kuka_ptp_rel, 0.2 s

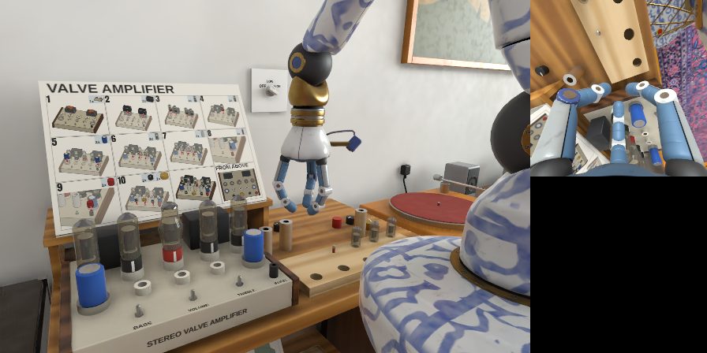R joints -20 11 -3 131 1 37 -112, 397 97 944, 0 0 -100, -61 79 0, 26, tips 0 -21 146, 18 10 146, -18 10 146. Torso joints 547. Base. Camera -84 456 1151, 84 -48 -25, -49 -87 1

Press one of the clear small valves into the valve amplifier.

PTP_REL {A1 6.29, A2 0.24, A3 -1.98, A4 1.94, A5 1.13, A6 -2.26, A7 -6.54}
GRIP(28.9)
